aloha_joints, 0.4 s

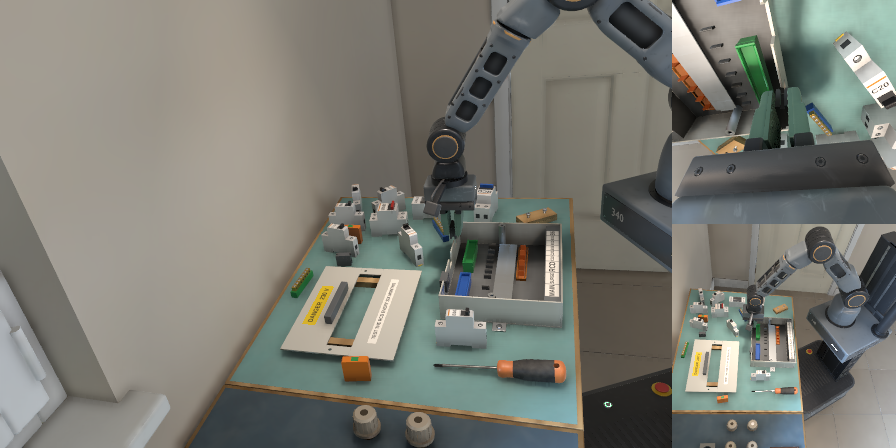R joints 25 38 109 0 33 -86, 451 -185 84, 0 0 -100, 87 -49 0, 12. Torso joints 547. Base. Camera 798 799 703, -10 -87 -49, -97 20 -16
[0.443, 0.662, 1.909, -0.001, 0.573, -1.498, 0.13, 0.547, 0.000, 0.000, 0.000]

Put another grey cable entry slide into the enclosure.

[0.444, 0.729, 1.896, -0.001, 0.519, -1.499, 0.09, 0.547, 0.000, 0.000, 0.000]
